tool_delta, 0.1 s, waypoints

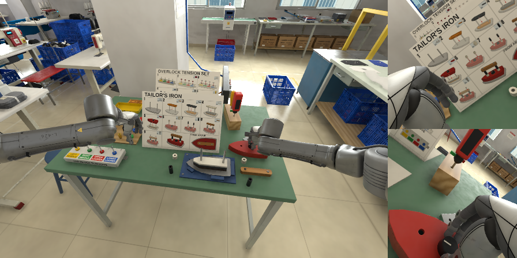R 303 639 626, 0 100 2, 13 -2 99, 24, tips 15 29 134, 26 69 136, 6 69 135, -11 46 60. L -246 487 527, 0 100 0, -14 0 -99, 52, tips 13 -17 134, 26 -85 135, 7 -85 135, -11 -43 71. Base. Head 8 40. Camera 688, 0 65 76, 100 0 0

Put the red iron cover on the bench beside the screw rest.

R500499501500500500503t500499500i500501500m500502500r500499501 L500501500500500501501t500500500m500500500r500500500 B499500500 E499500
